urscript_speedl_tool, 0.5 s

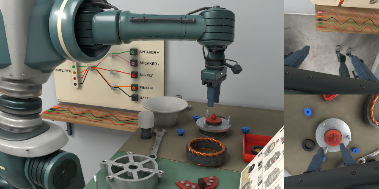R 250 360 1010, 1 100 0, -57 1 -82, 41. L -448 229 1413, 0 100 0, 86 0 -51, 110. Base. Camera 481, 0 31 95, 100 2 0

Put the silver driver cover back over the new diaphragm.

speedl(in_tool([-0.178, -0.115, 0.006, 0.00, 0.00, 0.36]), a=5) # right
rq_move(154) # right
speedl(in_tool([0.000, 0.000, 0.000, 0.00, 0.00, 0.00]), a=5) # left
rq_move(0) # left
set_base([0.000, 0.000, 0.000])
